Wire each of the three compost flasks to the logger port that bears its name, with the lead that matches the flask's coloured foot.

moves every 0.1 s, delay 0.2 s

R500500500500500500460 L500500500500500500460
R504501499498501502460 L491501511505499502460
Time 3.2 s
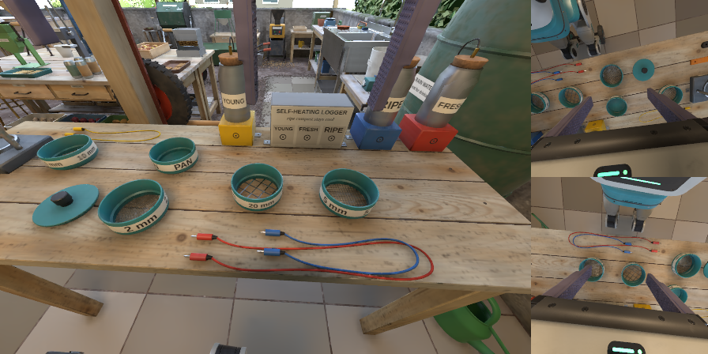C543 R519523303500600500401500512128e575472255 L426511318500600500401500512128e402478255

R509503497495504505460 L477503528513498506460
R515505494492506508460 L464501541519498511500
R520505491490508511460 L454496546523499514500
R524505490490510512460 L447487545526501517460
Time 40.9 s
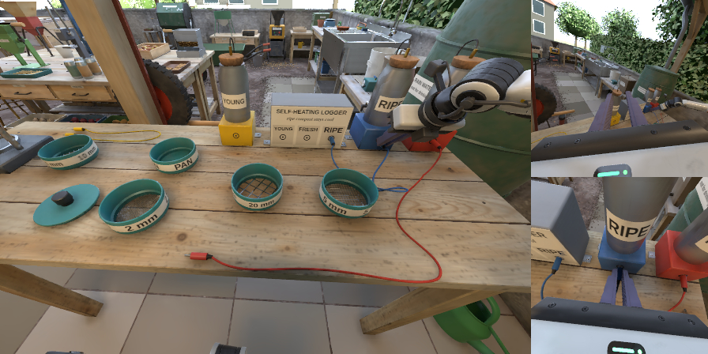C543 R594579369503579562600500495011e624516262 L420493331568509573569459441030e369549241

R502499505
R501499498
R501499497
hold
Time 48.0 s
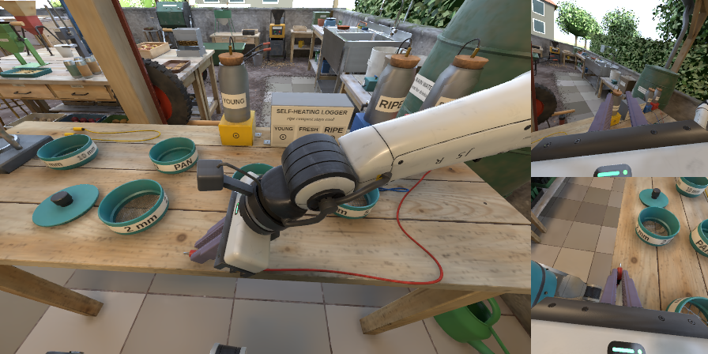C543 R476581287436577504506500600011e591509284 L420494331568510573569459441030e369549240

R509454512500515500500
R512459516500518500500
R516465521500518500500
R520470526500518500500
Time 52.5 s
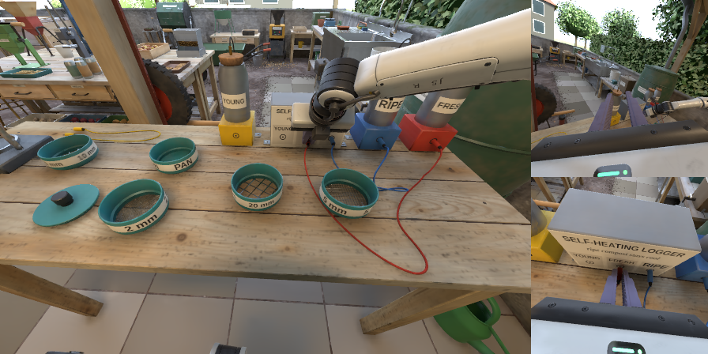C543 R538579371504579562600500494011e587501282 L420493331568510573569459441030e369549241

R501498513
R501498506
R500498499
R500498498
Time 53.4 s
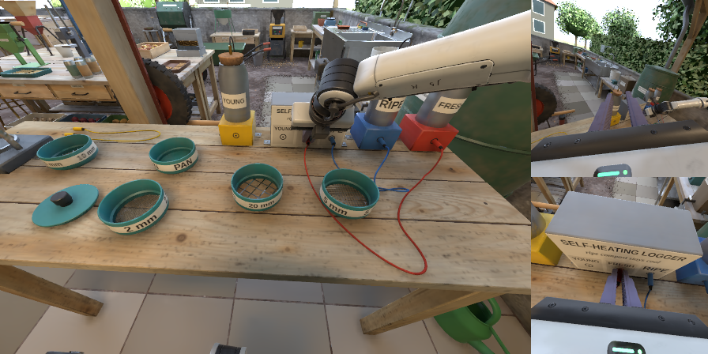C543 R538579372503577563600500494011e587501281 L420494331568510573569459441030e369549240

hold
R500500499500500500518
hold
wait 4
R500496497
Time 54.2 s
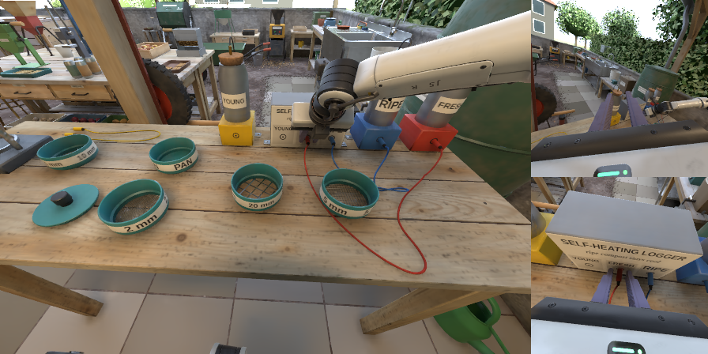C543 R538579372503577563600500494029e587501281 L420494331568510573569459441030e369549240

R500485491
R500475483500499500500
R501469475500496500500
R505469469499492500500
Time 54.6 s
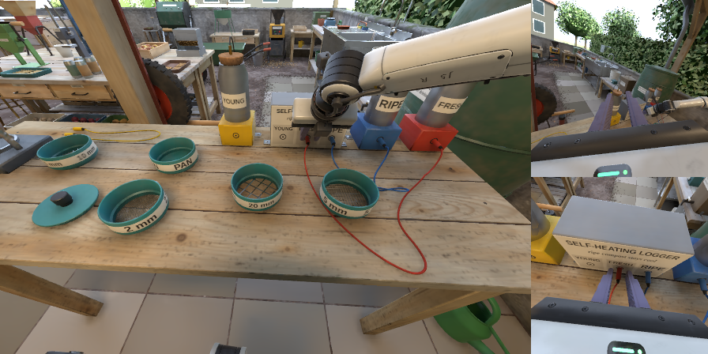C543 R538573368503577564600501495029e590497278 L420494331568510573569459441030e369549240

R508473465497488500500
R511479462497485499500
R514485460497484499500e540500467
R518490459496483500500e541507466
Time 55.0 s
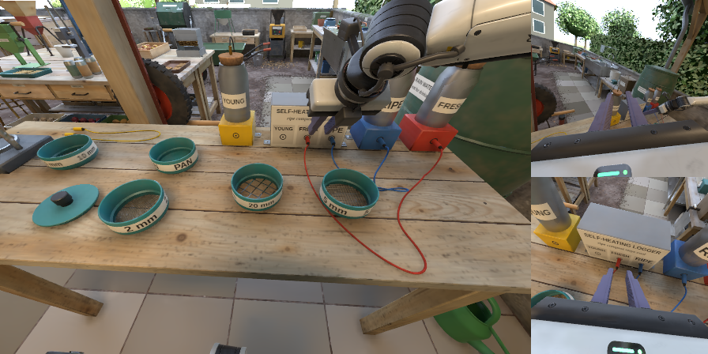C543 R541561353493578562599500512029e604492266 L420494331568510573569459441030e369549240

R520495459496483499500e541513466
R520497459497484499500e538518466
R520498459497484499500e535523466
R520498460497484499500e531525467
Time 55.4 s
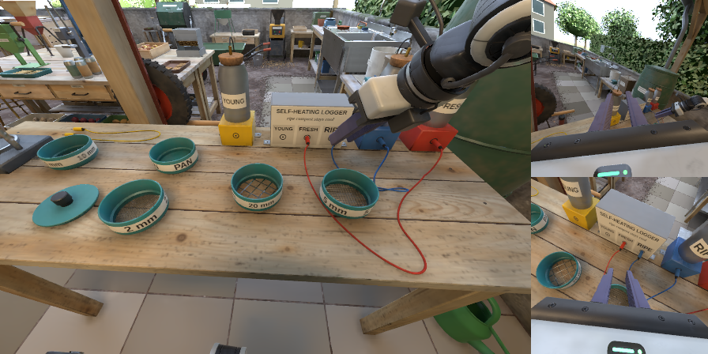C543 R550558334479581555593500536029e622497250 L420494331568510573569459441030e369549240

R519499463497485499500e525524470
R516499468497487499500
R513500475497490499500
R509500484498494499500
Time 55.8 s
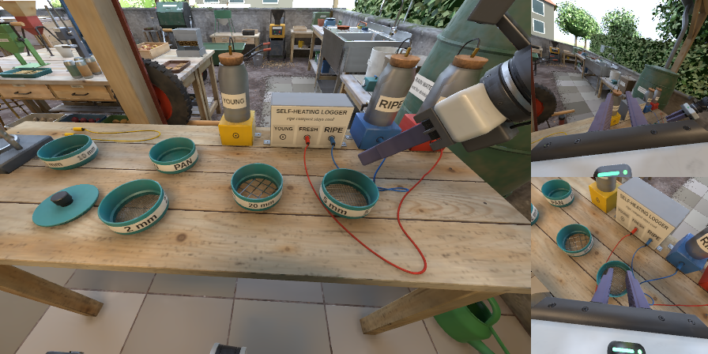C543 R557556318469583547583500556029e634508236 L420494331568510573569459441030e369549240

R504500493
hold
R500500500
hold
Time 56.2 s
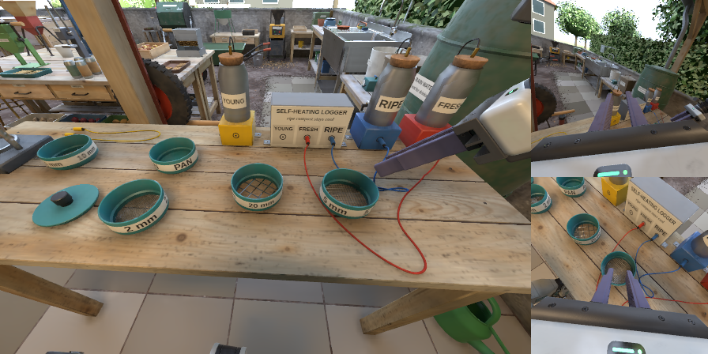C543 R560556314467584543580500560029e636511233 L420494331568510573569459441030e369549240

B500500501
B500500505
B500500511
B500500517
B500500523
L499500500 B500500529
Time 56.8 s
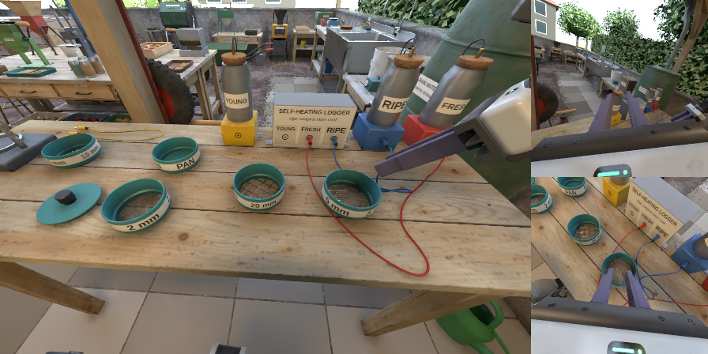C543 R560556314467584543580500560029e636511234 L420494331568510573569459441030e369549239

R499500500 B500500534
B500500540
R499500500500499500500 B500500545
L500500499 B500500551
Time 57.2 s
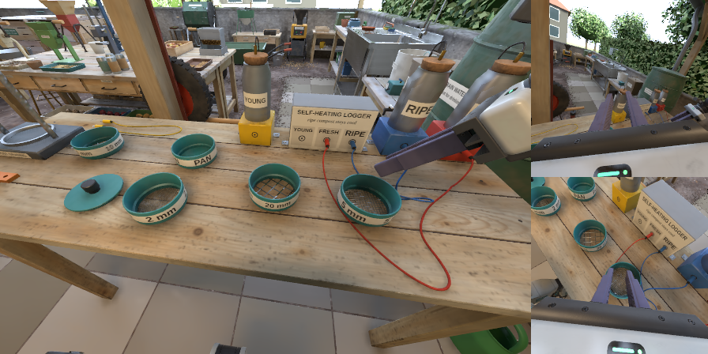C543 R560556314467584543580500560029e635511235 L420494331568510573569459441030e368549238

B500500555
L499500500 B500500560
R500500501 B500500564
B500500568
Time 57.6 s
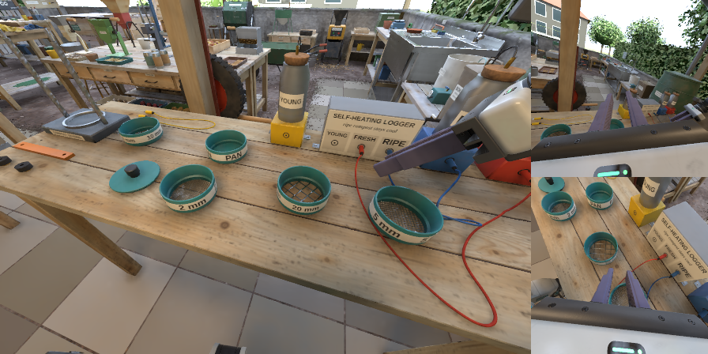C543 R560556314467584543579501561029e635511237 L420494331568510573569459441030e368549237

B500500571
L500500499 B500500574
B500500576
B500500578
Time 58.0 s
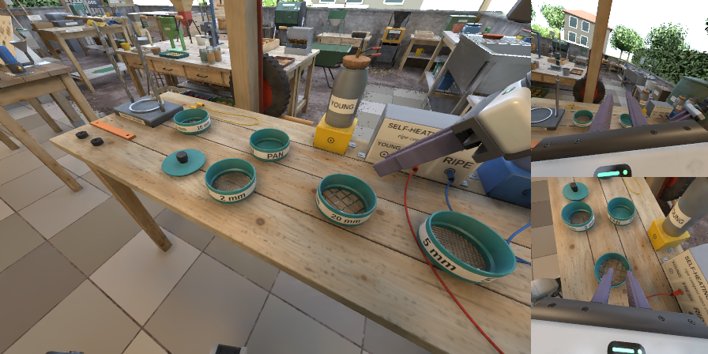C543 R560556314467584543579501561029e635511237 L420494331568510573569459441030e368550236

B500500580
B500500582
B500500583
L500500500500499500500 B500500583
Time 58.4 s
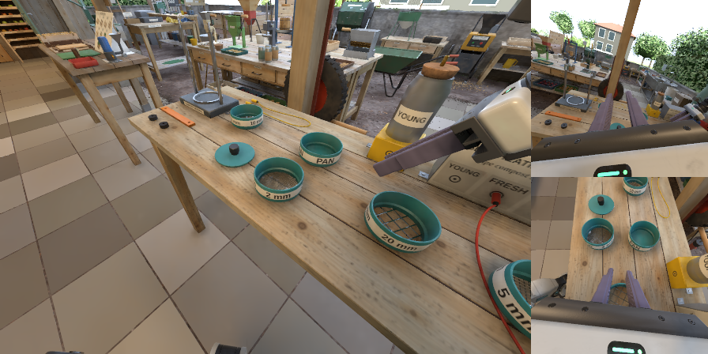C543 R560556314467584543579501561029e635511238 L420494331568510573569459441030e368550236

B500500582
B500500582
B500500581
B500500580
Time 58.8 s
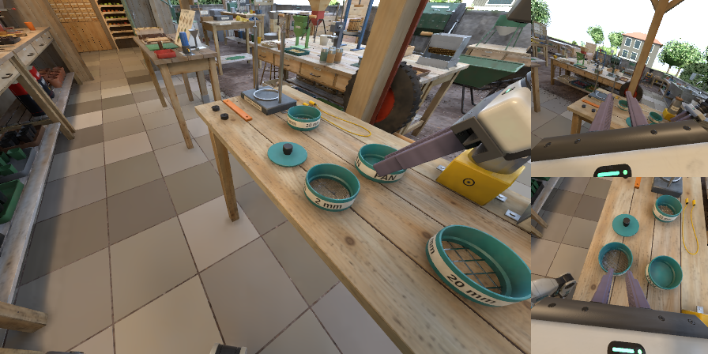C543 R560556314467584543579501561029e635511238 L420494331567509573570459441030e368550236

B500500578
B500500575
B500500572
B500500569
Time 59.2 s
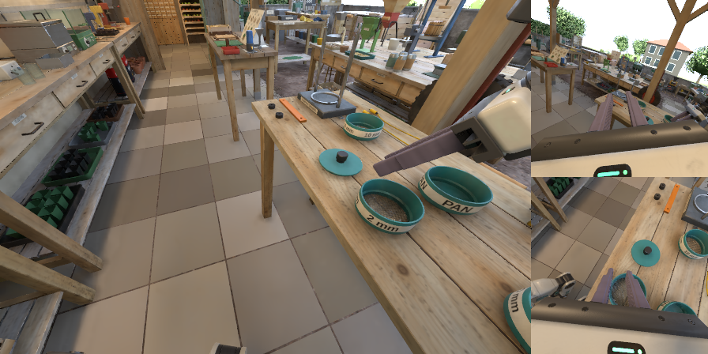C543 R560556314467584543579501561029e635511237 L420494331567510573570459441030e368550236

B500500565
B500500561
B500500557
L501500501 B500500553
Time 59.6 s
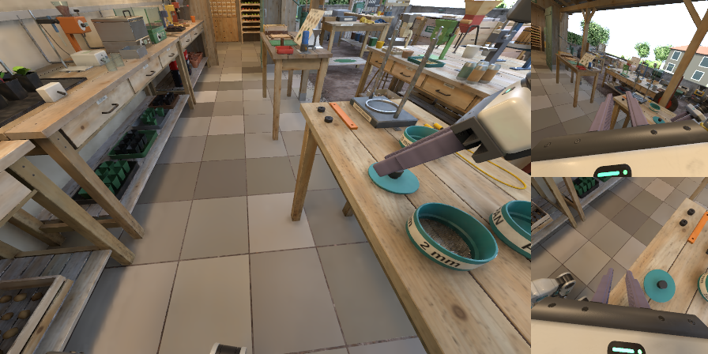C543 R560556314467584543579500561029e635511237 L420494331567510573570459441030e368550237

B500500548
B500500542
R501500499 B500500537
B500500531
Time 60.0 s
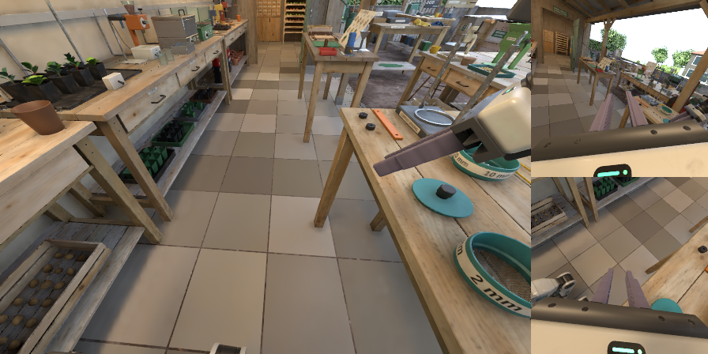C543 R560556314467584543580500561029e635511235 L420494331567510573570459441030e368550238

L501500500500501500500 B500500525
B500500519
B500500514
L501500501 B500500508
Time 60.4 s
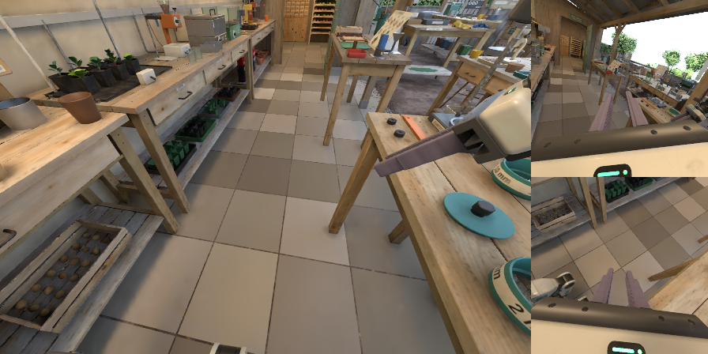C543 R560556314467584543580500561029e636511234 L420494331568509573569459441030e369550239

B502500502
R501500500 B511500499
B524500499
B537500500
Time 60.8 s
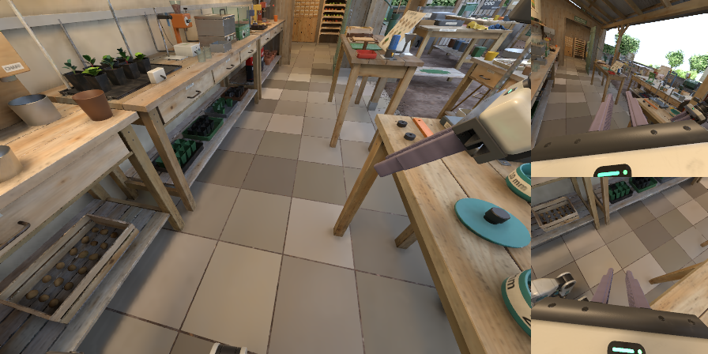C543 R560556314467584543580500561029e636511234 L420493331568509573569459441030e369549242

B547500500
B555500500
B559500500
B561500500
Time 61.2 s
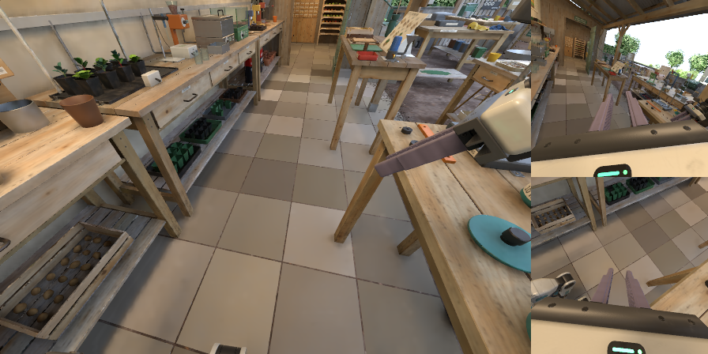C543 R560556314467584543580500561029e636511237 L420494331568510573569459441030e369549244

B560500500
B556500500
B549500500
B539499499
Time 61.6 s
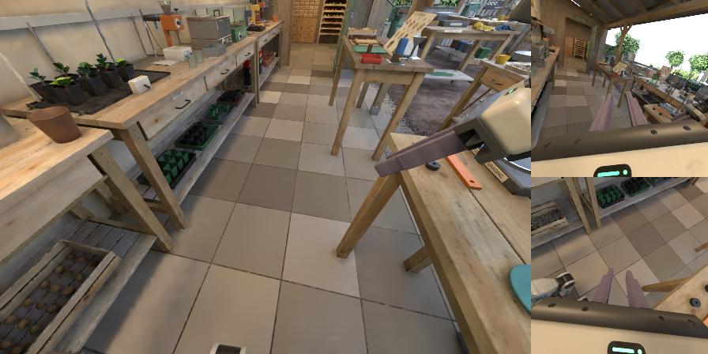C543 R560556314467584543580501561029e636511236 L420494331568510573569459441030e369549243

B528499499
B515500500
L499499498 B505501498
B502500491
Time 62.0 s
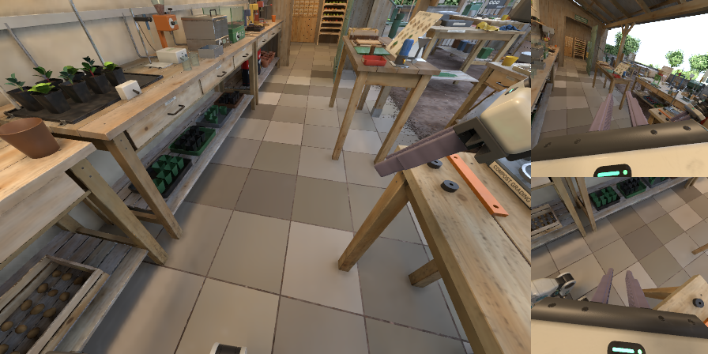C543 R560557314467584543579501561029e636511233 L420494331568510573569459441030e369549240

B506500480
R501501501500501500500 L502500502 B512500469
B517499458
R500500500 L501501501 B521499449
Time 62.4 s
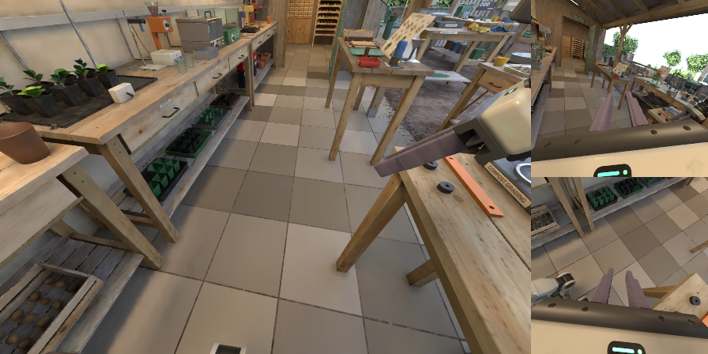C543 R560556314467584543580500560029e636511232 L420493331568509573569459441030e369549243

B524499441
R501500500 B526499435
B528498429
L501500500 B529498426
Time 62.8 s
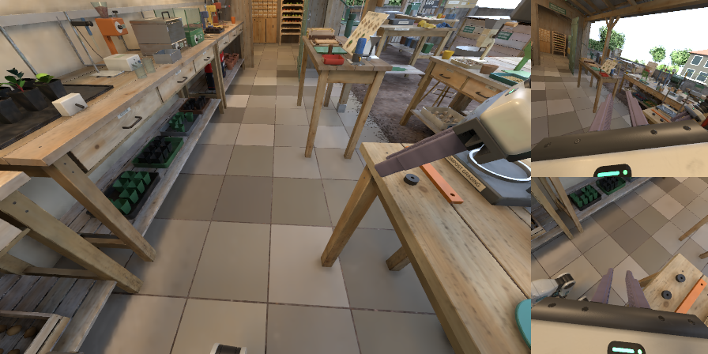C543 R560556314467584543580500560029e637511231 L421494331568510573569459441030e370549245

B529498424
B529498424
B529498425
B528498429
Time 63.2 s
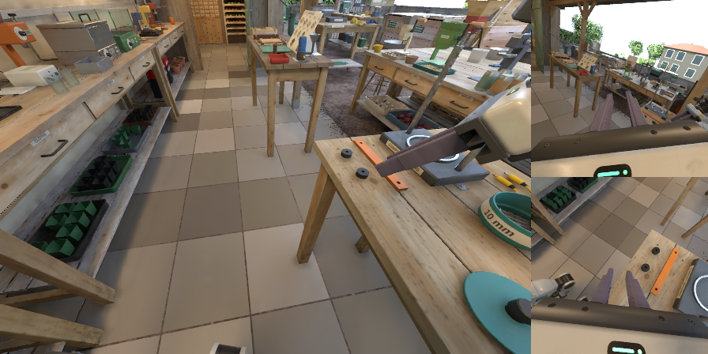C543 R560556314467584543580500560029e637511230 L421494331568510573569459441030e370549246

L500499500 B526498434
B523498440
B520499447
B517499456
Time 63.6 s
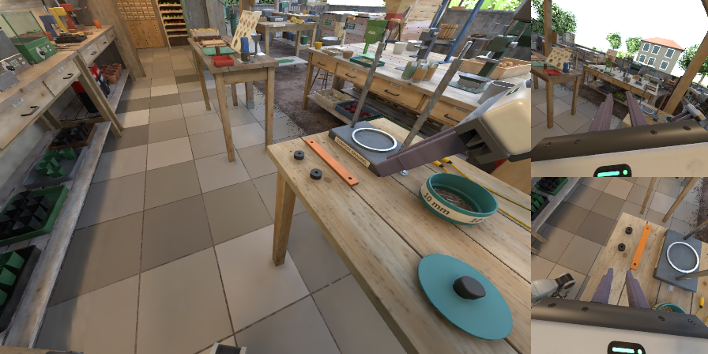C543 R560556314467584543580500560029e637511231 L421494331568510573569459441030e370549244

L499500499 B513500466
L499500499 B508500477
R499500500 B504500488
R498500500 L498500498
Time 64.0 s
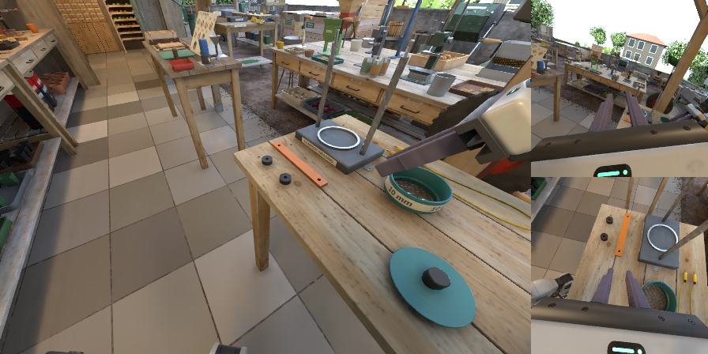C543 R560556314467584543580501560029e636511232 L421494331568510573569459441030e369549241

R499500500
hold
hold
hold
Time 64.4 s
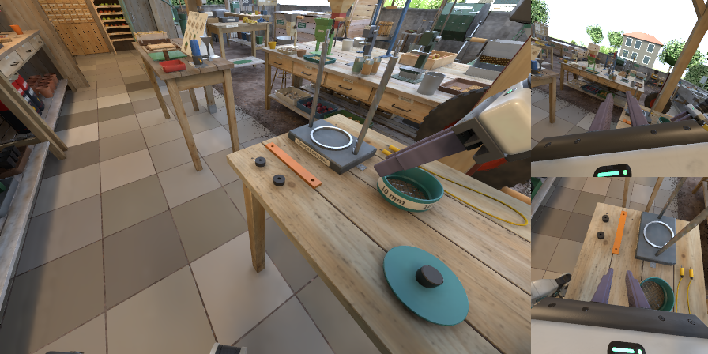C543 R560556314467584543580500560029e636511233 L420494331568510573569459441030e369549240

R509501508
R520502518501500500500
R529503526502501501500
R534503530502501501500
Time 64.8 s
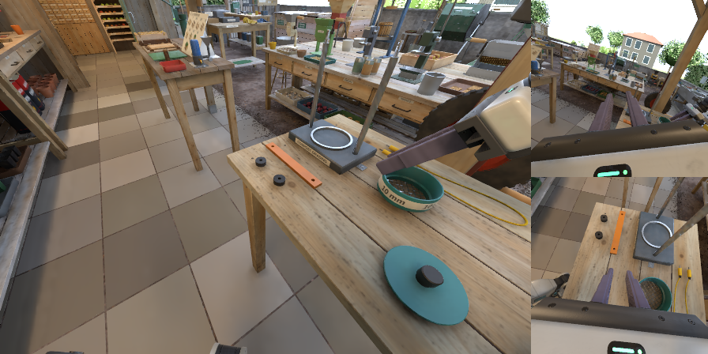C543 R564557318467584544580500560029e636513233 L420494331568510573569459441030e369549240

R536503531502501501500
R536503532502501501500
R536503532502501501500e499502506
R536503532502501501500e498500508
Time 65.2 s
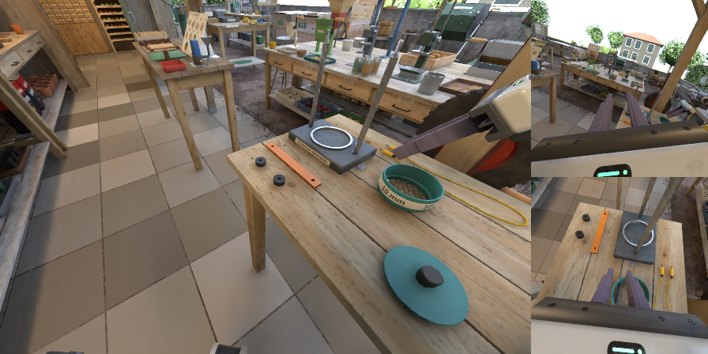C543 R580558331466582546581500559029e637517235 L420494331568510573569459441030e369549240

R536502533503501501500e497500511
R536503533503501501500
R536504532502501501500
R535505531502501501500
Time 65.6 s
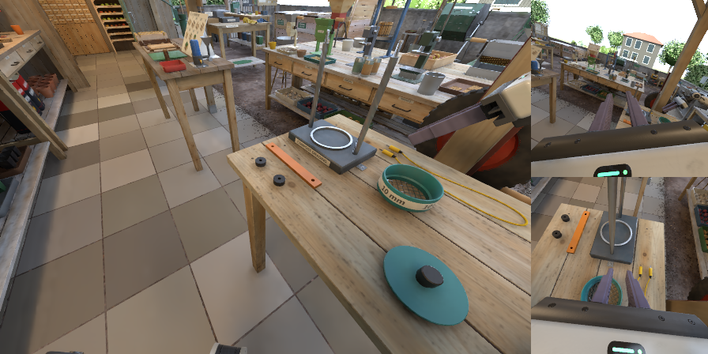C543 R596560346464579549581500558029e636517240 L420494331568510573569459441030e369549240

R535510531502502501500
R533515529502502501500
R525524522502501500500
R517529515502501500500
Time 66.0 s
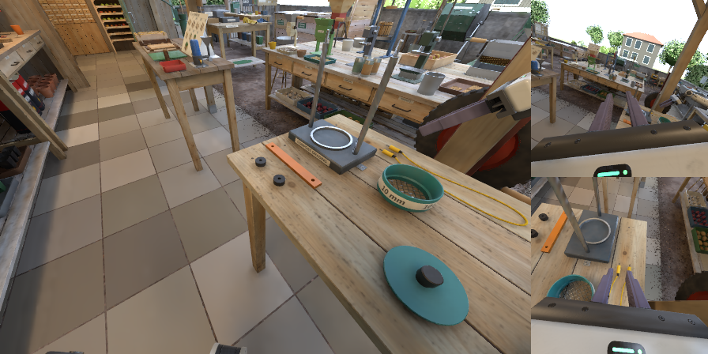C543 R611564359463578551582501557029e633519250 L420494331568510573569459441030e369549240

R509526508
R503519503
R500510500
hold
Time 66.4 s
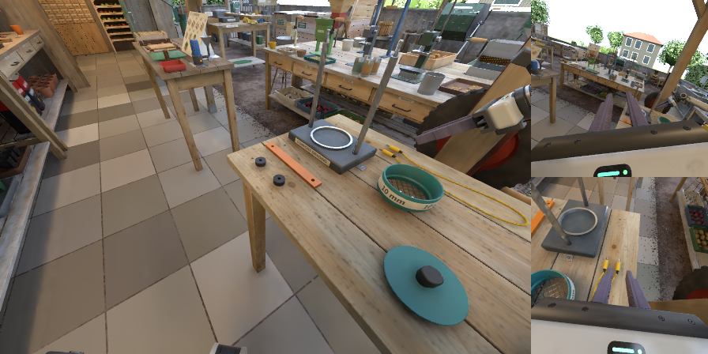C543 R616575363463577552582500557029e632524253 L420494331568510573569459441030e369549240

hold
R500500500
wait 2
R494510507
R488519514
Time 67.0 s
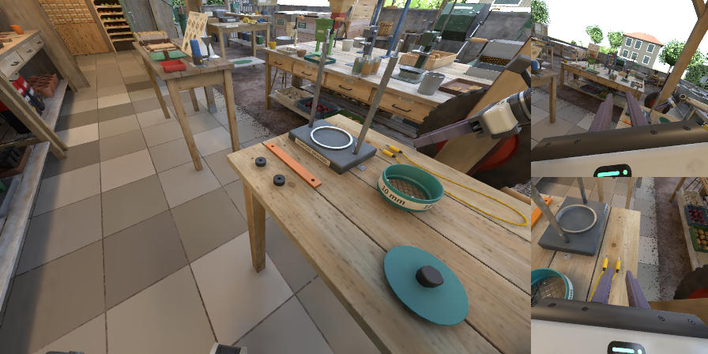C543 R616576363464577553582500557029e632525253 L420494331568510573569459441030e369549240

R487521516
R488518514
R491514510
R494510507501500500471
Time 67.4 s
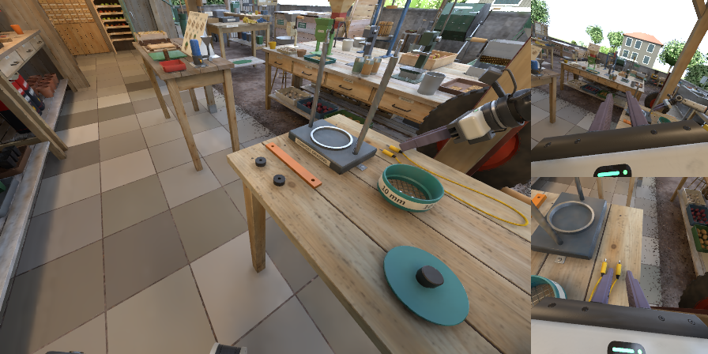C543 R611584369463577552582500557029e629528259 L420494331568510573569459441030e369549240

R497505504
R499503501
Re499496501
R500500500
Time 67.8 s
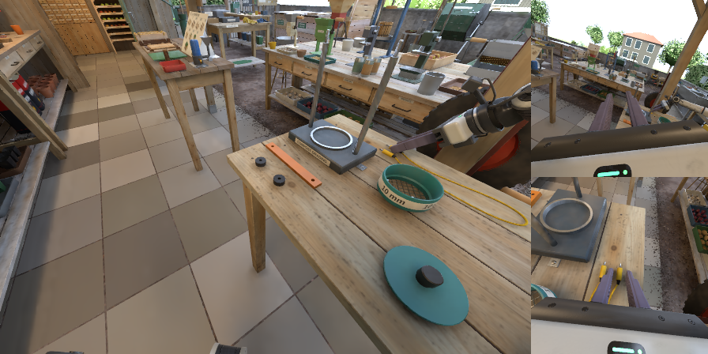C543 R609587371463576553582500557015e628529261 L420494331568510573569459441030e369549240

hold
hold
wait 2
R503489494
R507476488
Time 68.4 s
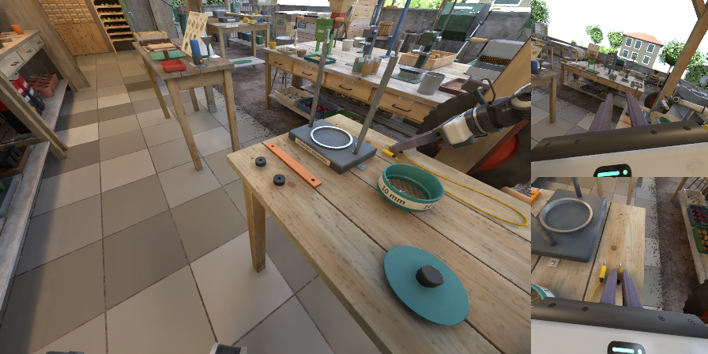C543 R609587371463576553582500557011e628528261 L420493331568510573569459441030e369549240

R511466482500502500500
R512461479499505500500
R513458478499508500500
R514459476500510500500
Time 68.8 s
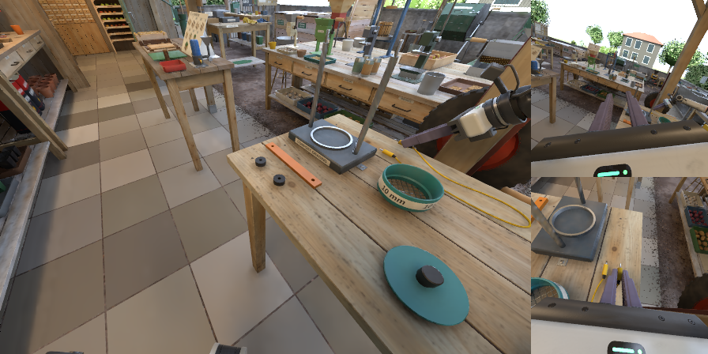C543 R612576365465576554584500555011e632522252 L420493331568510573569459441030e369549240

R513463471500511500500
R511468466499511500500
R508476460499511500500
R505483456499512500500
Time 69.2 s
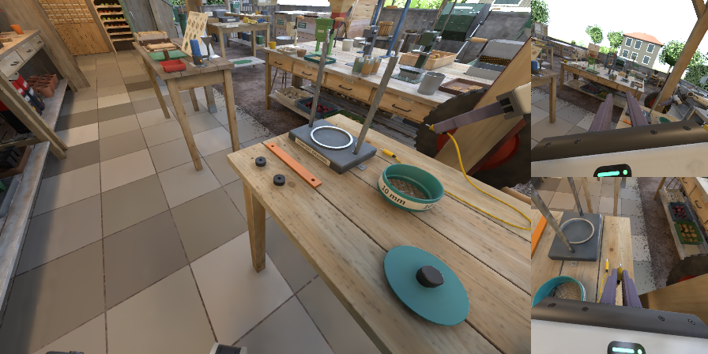C543 R618558353474576559591499541011e637519237 L420493331568510573569459441030e369549240

R503492453499512500500
R501499451499511501500
R499503451500511501500
R498505453499511500500
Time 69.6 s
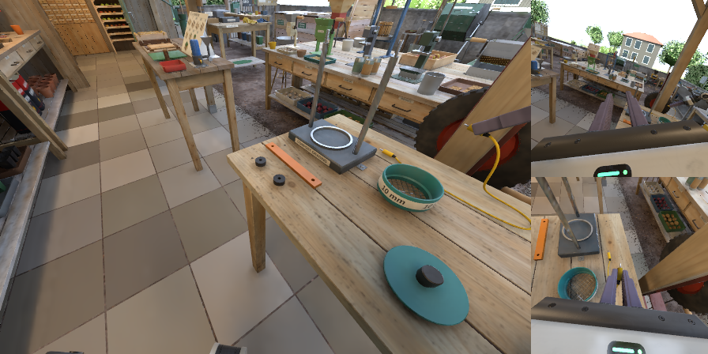C543 R620552333486576563597499523011e642528219 L420493331568509573569459441030e369549240

R498504461499508500500
R499503472499505500500
R500502486499503500500
R500502496
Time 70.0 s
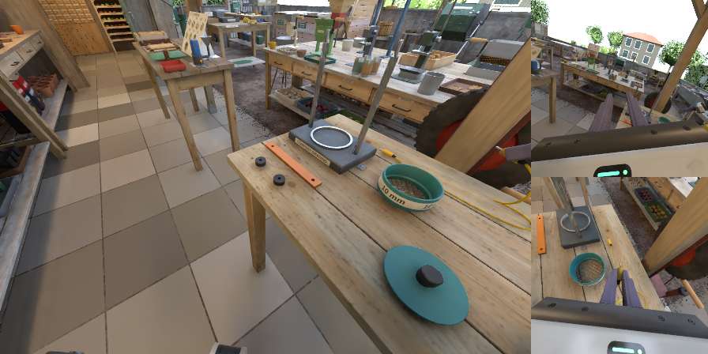C543 R620553315495576565600499509011e642541208 L420493331568510573569459441030e369549240

hold
hold
hold
B500500495
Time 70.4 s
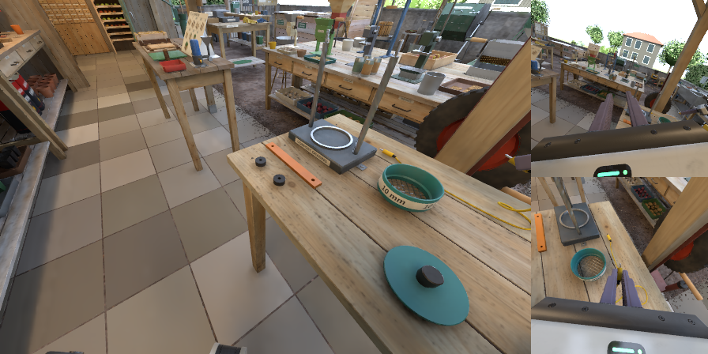C543 R620554313496576564600499507011e642541208 L420493331568510573569459441030e369549240

B500500485
B500500474
R501500499 L501500500 B500500464
L501500500 B500500454
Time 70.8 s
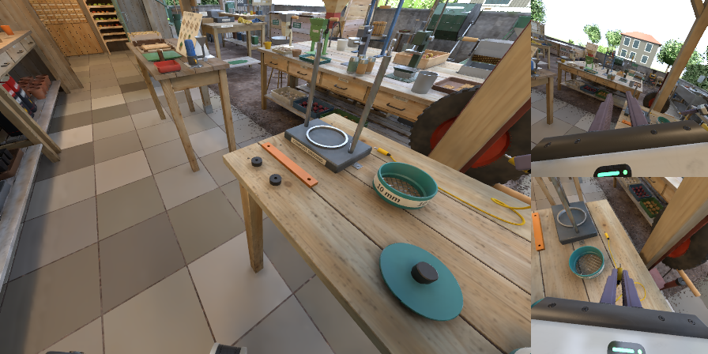C543 R620554313496576564600499507011e642541208 L420493331568510573569459441030e369549240

L501500500 B500500446
B500500439
L501500500 B500500433
R501500499 B500500428
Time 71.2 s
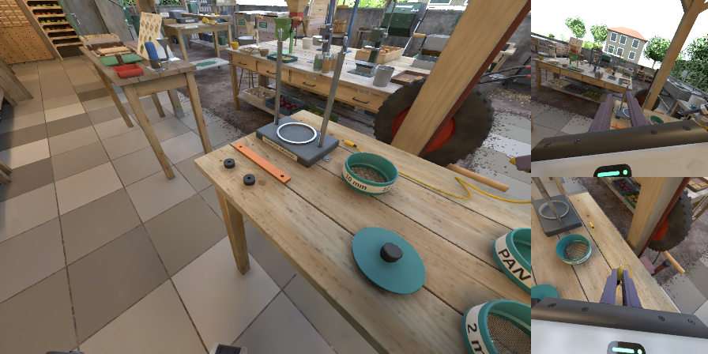C543 R620554312496576565600500507011e642541208 L420493331568510573569459441030e369549240

B500500425
R500500500499501500500 B500500424
R500500500 L500500500 B500500424
B500500425
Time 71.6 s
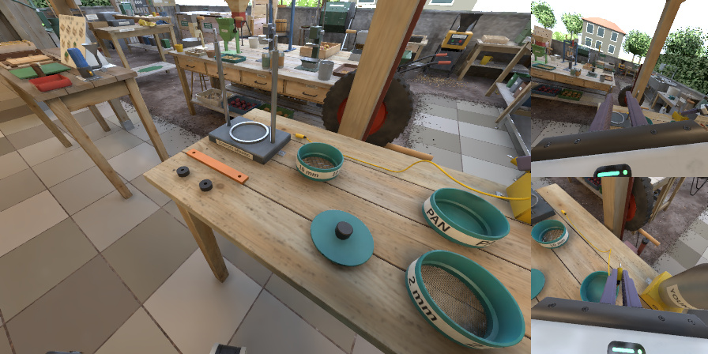C543 R620554312496577564600500506011e642541208 L421493331568510573569459441030e369549240

B500500427
B500500431
B500500437
B500500444
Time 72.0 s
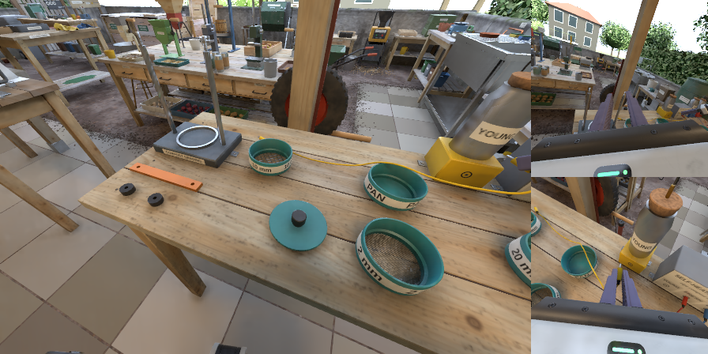C543 R620554312496577564600500506011e642541208 L421494331568510573569459441030e369549240

R499500500 B500500452
R499500501 L499500500 B500500461
B500500471
B500500481
